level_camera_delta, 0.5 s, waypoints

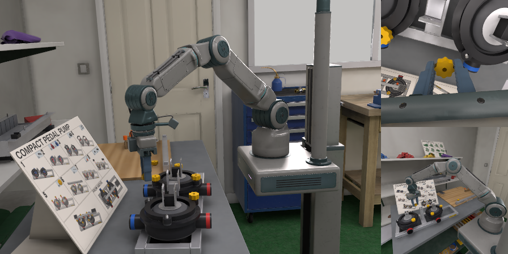R -142 381 1082, 0 100 0, 31 0 -95, 28. Base. Camera 1399, -1 22 98, 100 4 0

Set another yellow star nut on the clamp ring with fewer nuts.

R506515454500485501472 B500500500
